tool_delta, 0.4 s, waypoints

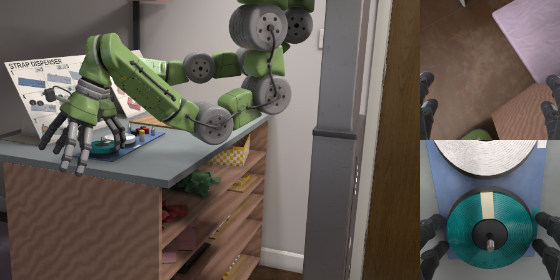R -333 412 1553, 1 100 0, 95 -1 -32, 108, tips 19 -62 147, 18 61 147, -18 62 147, -18 -61 147. L -323 317 1073, -38 91 -17, -56 -8 82, 126, tips 18 74 147, 18 -74 147, -18 -74 147, -18 74 147. Base. Camera 449, 1 24 97, 100 -3 0

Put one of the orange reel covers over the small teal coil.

R500501492500500500501i500500500m500500500r500499500 L500500500500500501500 B500500500
